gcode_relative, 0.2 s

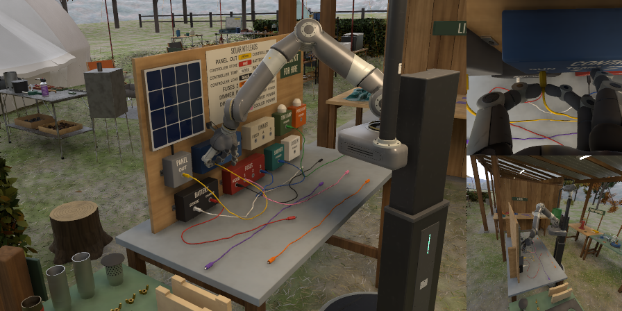R 521 484 222, 47 12 -88, 23 -97 -1, 5, tips 0 -17 157, 30 95 176, 0 11 162, -30 95 177. Base. Camera -923 1365 851, 78 -53 -33, -57 -82 -4

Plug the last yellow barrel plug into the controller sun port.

G91 G1 X-3.7 Y-1.2 Z-0.7 A0.0 B0.0 C0.0 S0.0
M100 (thumb) 0.0 -14.1 9.5
M100 (middle) 0.0 21.2 18.1
